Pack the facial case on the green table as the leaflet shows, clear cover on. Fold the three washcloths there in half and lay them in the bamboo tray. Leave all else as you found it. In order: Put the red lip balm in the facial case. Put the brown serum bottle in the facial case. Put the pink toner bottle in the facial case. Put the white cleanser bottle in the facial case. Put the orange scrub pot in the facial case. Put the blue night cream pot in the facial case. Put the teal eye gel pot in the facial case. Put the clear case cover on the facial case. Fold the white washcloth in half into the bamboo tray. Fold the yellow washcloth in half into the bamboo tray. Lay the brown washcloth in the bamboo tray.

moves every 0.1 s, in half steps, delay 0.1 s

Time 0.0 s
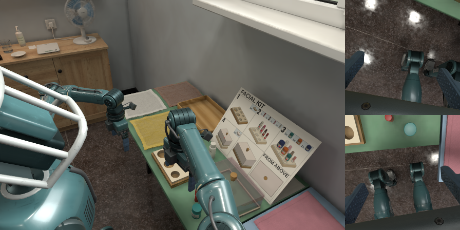C536 R509655376500600500556500417110e525612304 L448680444501600499557499418110e378637469

hold
B504502500
B515505500
B529511501
B543516501
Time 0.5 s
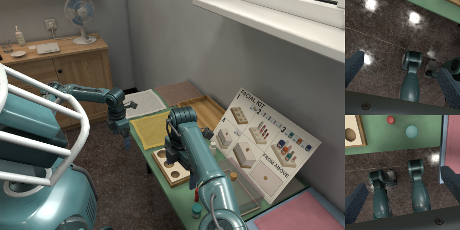C536 R511655379501600500556500417110e526612306 L450680447501600500557499418110e379637471

B552520502
B557521502
B556520502
B550518501
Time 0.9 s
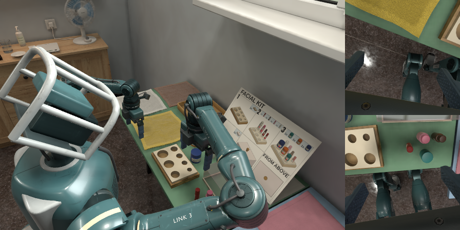C536 R524655399500600500556500417110e539612324 L463680466501600499558499418110e390637488

B540515501
B527510500
B512505500
hold
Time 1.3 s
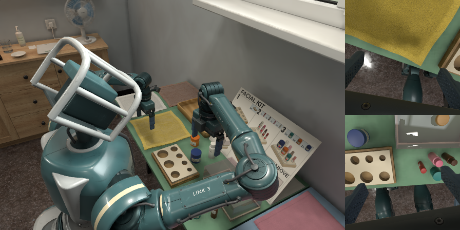C536 R534655413500600500557499418110e550612340 L472681480501600499558499418110e401637504

hold
hold
hold
hold
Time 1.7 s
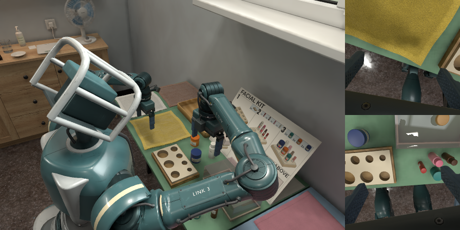C536 R533655412500600500557500418110e550612340 L471680480501600499558499418110e401637504

hold
R499506496500506500496
R498512491500512500488
R495522485500518500500
R496528480500524500488
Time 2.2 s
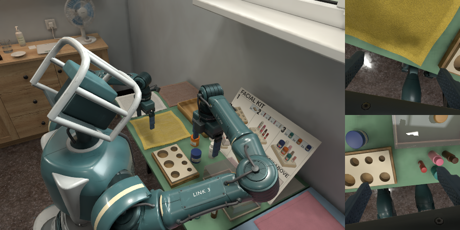C536 R533657411500600500552500415098e550612339 L471680480501600499558499418110e401637504

R493534477500528500500
R495536476500532500489
R493536474500532500500
R493536474500532500489
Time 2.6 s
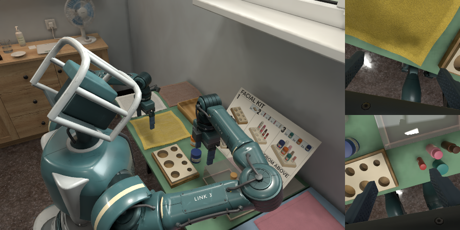C536 R532664406501600500533500406078e551614335 L471680480501600499558499418110e401637504

R492536475498532501500
R493536477498532501489
R495536476500532500500
R493536474500532500489e500504473
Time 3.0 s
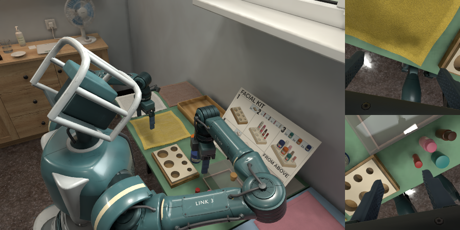C536 R530671401500600499511499401059e552617330 L472680480501600499558499418110e401637504

R493534474500532500500
R492534475500532500491
R493534477500530500500
R494530478500526500496
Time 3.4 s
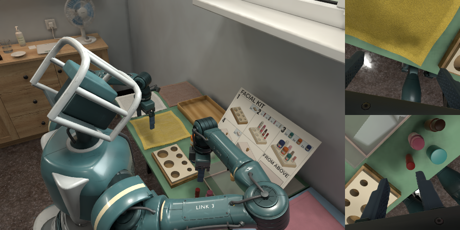C536 R529679396500600500487500401041e552618326 L471680480501600499558499418110e401637504

R497524484500520500500
R498518489500516500500
R498510494
hold
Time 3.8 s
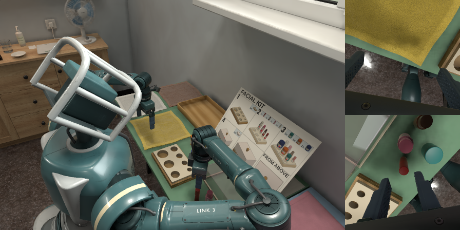C536 R528683393500600500473500404037e552620323 L472680480501600499558499418110e401637504

hold
hold
R500508500
R500520500
R497536500
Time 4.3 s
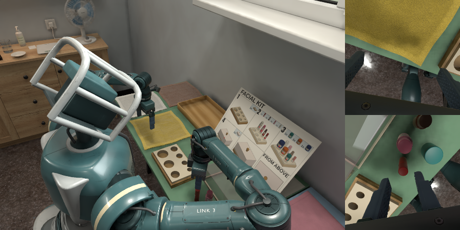C536 R528685393500600500474500404037e553621323 L471680480501600499558499418110e401637504

R497546500
R499552498
R500552500
R500542500
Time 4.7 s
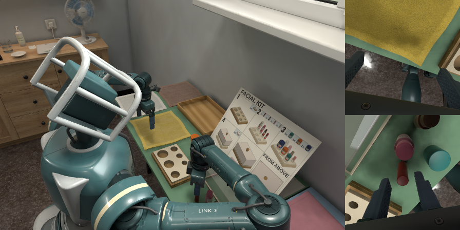C536 R527694393500600500474500404037e554625324 L472680480501600499558499418110e401637504

R500528500e503508503
R500514500
hold
hold
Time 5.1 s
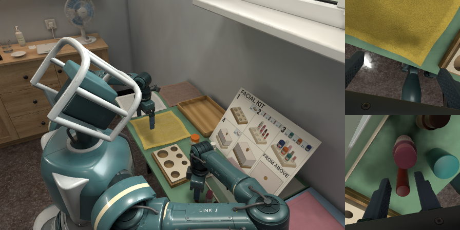C536 R527700393500600500474500403037e555628325 L471680480501600499558499418110e401637504

hold
R500500500500500500497
hold
R500500500501500502497
hold
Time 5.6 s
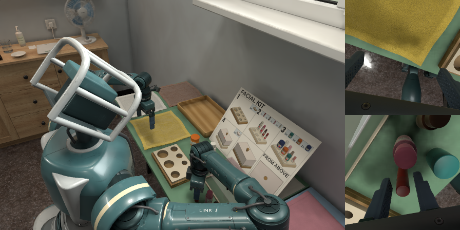C536 R527700393500600500474500403031e555628325 L472680480501600499558499418110e401637504

R500500500500500500497
hold
R500500500500500500497
hold
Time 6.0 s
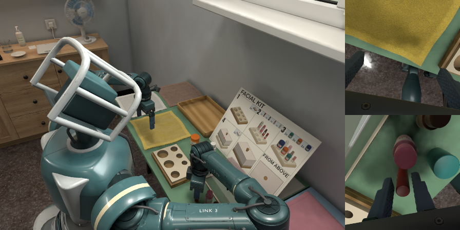C536 R527700393500600500474500403025e555628325 L471680480501600499558499418110e401637504

R500500500500500500497
hold
R500500500500500500497
hold
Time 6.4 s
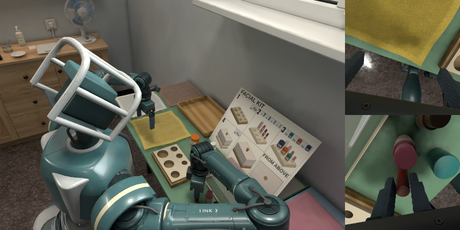C536 R527700393500600500474500403019e555628325 L472680480501600499558499418110e401637504

R500500500500500500497
hold
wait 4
R500482500
R498464501
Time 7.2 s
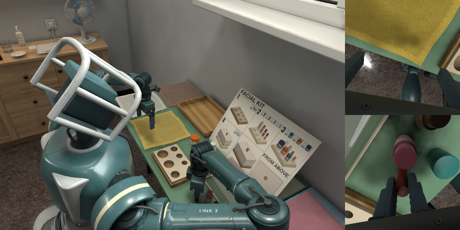C536 R527700393500600500474500403018e555628325 L472680480501600499558499418110e401637504

R498452504500496500500
R496454511500488500500
R494460521500478500500
R492468531500470500500e498478531
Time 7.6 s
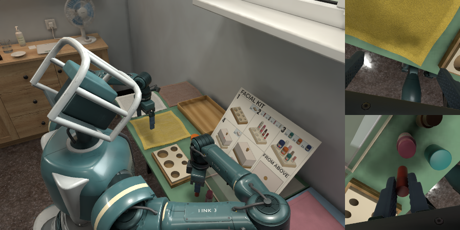C536 R527691394500600500477500403018e554624324 L472680480501600499558499418110e401637504

R492480536500466500500
R493490538500464500500
R495498536500464500500
R496500535500466500500
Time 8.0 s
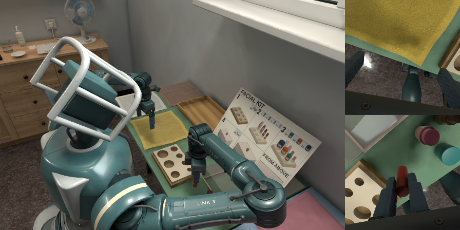C536 R525686401500600500500500400018e554621332 L471680480501600500558499418110e401637504

R496500535500466500500
R496500535500466500500
R495502534500466500500
R496502535502466499500
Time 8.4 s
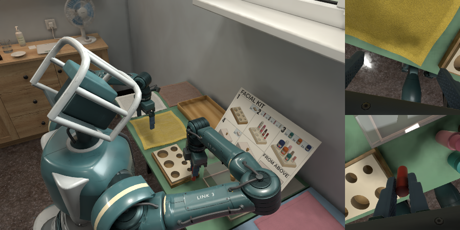C536 R525686408500600500525500403018e554622340 L472680480501600499558499418110e401637504

R496502535502466499500
R495502536501466502500e495500534
R495504536501466502500
R495504536500466500500
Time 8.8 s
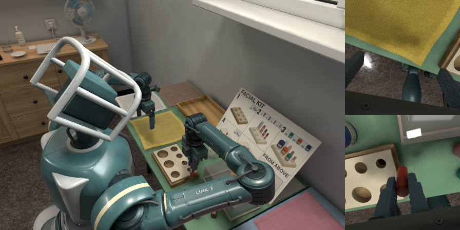C536 R524687415500600500548500412018e553623347 L472680480501600500558499418110e401637504

R495506534500468500500
R495510534500470500500
R497512527502478499500
R496514520502484499500
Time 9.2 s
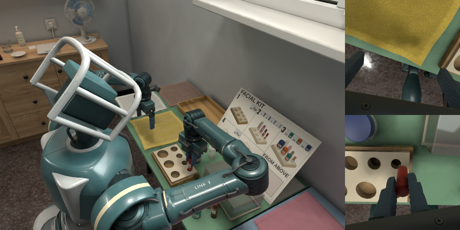C536 R523688423500600500567500426018e552625354 L472680480501600500558499418110e401637504

hold
hold
R500500500500500500500
hold
hold
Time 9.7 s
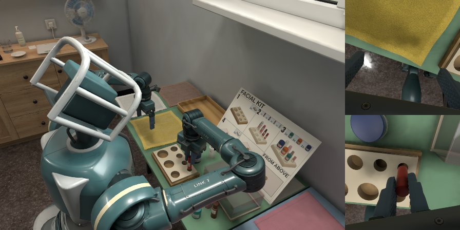C536 R522690425500600500573500431018e551626357 L472680480501600499558499418110e401637504

R502504499
R503508500
R503512500
R501512502
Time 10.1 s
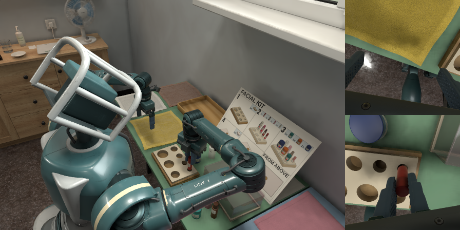C536 R522691425500600500572500431018e551626357 L472680480501600499558499418110e401637504

R500512500
R500512500
R500500500
R500494500
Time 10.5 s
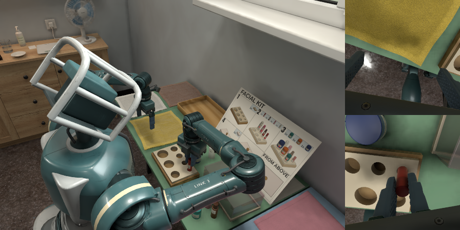C536 R522694425500600500572500431018e552628357 L471680480501600499558499418110e401637504

hold
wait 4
R500502500
R500504500
R500506500
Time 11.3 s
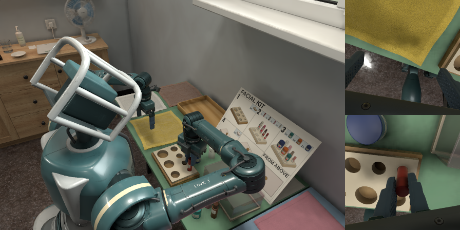C536 R522693425500600500572500431018e552627357 L471680480501600499558499418110e401637504

R500506500
R500508500
R500508500
R500508500
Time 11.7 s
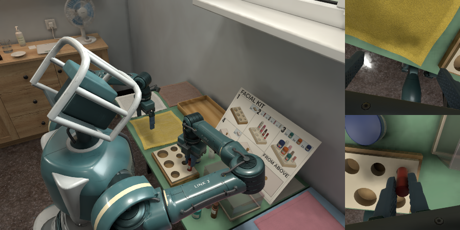C536 R522694425500600500572500431018e552628357 L471680480501600499558499418110e401637504

R500508500
R500510500
R500510500
R500508500
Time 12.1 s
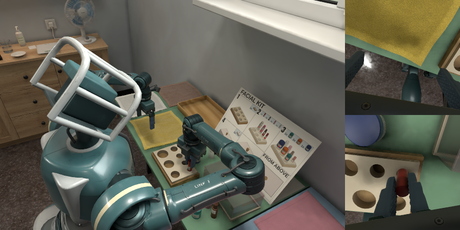C536 R522696425500600500572500431018e552629357 L472680480501600499558499418110e401637504

R500508500
R500506500
R500506500
hold
R500500500
hold
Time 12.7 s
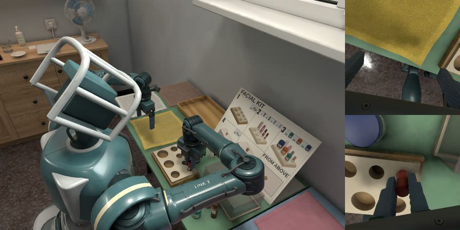C536 R522697425500600500572500431018e552630357 L471680480501600499558499418110e401637504

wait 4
R500500500500500500515
hold
hold
hold
